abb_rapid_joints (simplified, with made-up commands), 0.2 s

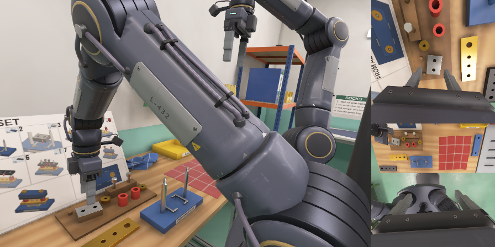R joints -26 1 20 79 -15 114 42, 282 -125 486, 0 0 -100, 0 -100 0, 110. L joints -5 50 2 80 -26 55 -86, 559 158 75, 0 0 -100, -95 31 -1, 56. Torso joints 513. Base. Camera 87 443 406, 50 -84 -20, -84 -53 9
T_ROB_R: MoveAbsJ [-26.3,1.4,19.8,78.6,-15.5,114.1,41.6], v10, fine, tool0;
T_ROB_R: g_MoveTo 110.0;
T_ROB_L: MoveAbsJ [-4.9,49.9,1.8,79.8,-26.1,55.2,-86.0], v10, fine, tool0;
T_ROB_L: g_MoveTo 55.7;
Set_torso [512.6];
Set_base [0.0,0.0,0.0];

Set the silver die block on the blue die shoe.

T_ROB_L: MoveAbsJ [-4.3,51.7,1.5,80.3,-26.2,53.0,-85.3], v150, fine, tool0;
Set_base [0.3,0.0,0.0];
